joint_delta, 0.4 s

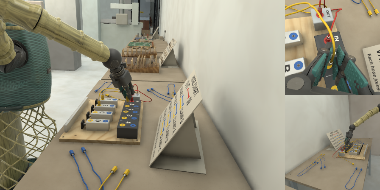R joints 149 53 19 117 -45 -31 -37, 697 -285 129, 30 48 -82, 85 -53 0, 12. Torso joints 582. Base. Camera 748 -1374 501, 1 94 -33, 100 -1 3

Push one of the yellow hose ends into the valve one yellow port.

R490524498506495519484496 B500500500
